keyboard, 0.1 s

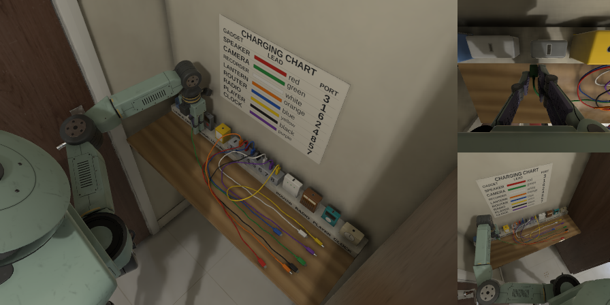R -114 896 831, 3 100 3, 70 0 -71, 16. Base. Camera 960, 1 79 62, 100 -1 0

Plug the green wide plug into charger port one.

> a4 r8 s5 x10
